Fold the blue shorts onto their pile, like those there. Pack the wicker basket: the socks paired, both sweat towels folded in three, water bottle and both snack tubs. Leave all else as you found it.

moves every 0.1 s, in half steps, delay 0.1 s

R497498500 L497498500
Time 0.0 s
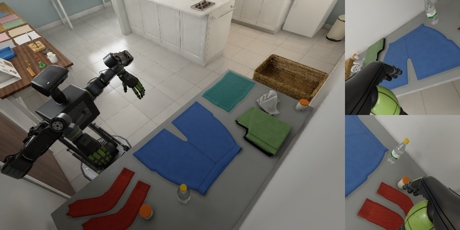C551 R404681347500600501587500450096t515488623i521606624m504606625r487607622l472604602e322667325 L431677439500600501414499551096t515512623i521394624m504394625r487393622l472396602e409665519

R497494500 L497494500
R497484500e500486500 L497484500e500486500
R497470500e500472500 L497470500e500472500
R497458500e500460500 L497458500e500462500
R497450500e501456501 L497448500e499456499
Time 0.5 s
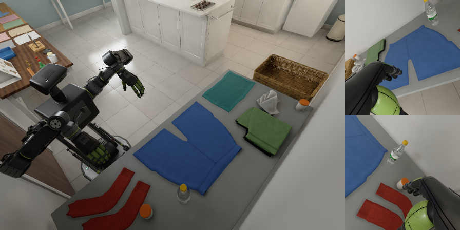C551 R403675346500600501587501450096t515488623i521606624m504606625r487607622l472604602e322661325 L431671439499600501414499551096t515512623i521394624m504394625r487393622l472396602e409660519

R499446501e503454503 L497446500e500454497
R497452503e501456501 L497452500e500456500
R497458500e499458499 L499458501e500458500
R497456500e500458500 L499454501e500458500
R497456500e500460500 L497458500e500460500
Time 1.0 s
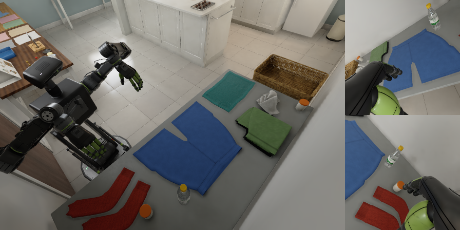C551 R404663346500600501587501450096t515488623i521606624m504606625r487607622l472604602e322649326 L431658439499600501414499551096t515512623i521394624m504394625r487393622l472396602e409648518

R497458500e500460500 L494458500e500460500
R497460500e499460499 L496460501e500460500
R497458500e500458500 L497456500e500458500
R497456500e500460500 L497456500e500458500
R497458500e500460500 L497458500e500460500
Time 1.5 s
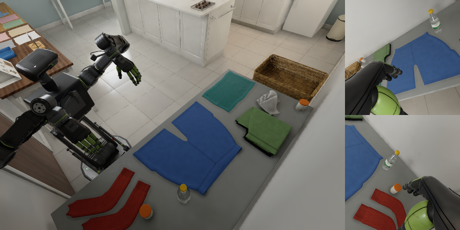C551 R404652346500600501587501450096t515488623i521606624m504606625r487607622l472604602e322638326 L430647439499600501414499551096t515512623i521394624m504394625r487393622l472396602e408637518

R497458500e500460500 L497458500e500460500
R497464500e500464497 L497464500e501464501
R497476500e499472496 L497476500e501470504
L499490501
R497498500
